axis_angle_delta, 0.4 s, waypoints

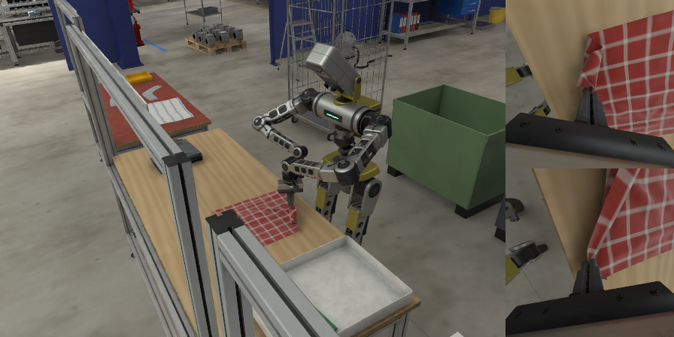R 265 -139 825, 34 -4 -94, 93 -10 34, 2. L 389 32 885, 0 0 -100, 85 -53 0, 3. Base. Camera 1315 1222 1977, -45 -73 -51, -83 55 -6

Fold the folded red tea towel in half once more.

right position: 0.0 0.0 0.0; gripper: 0.3
left position: 2.9 -1.8 -1.5; rotation: 0.00 0.02 -1.00 8.7; gripper: 0.5
base: 0.0 0.0 0.0
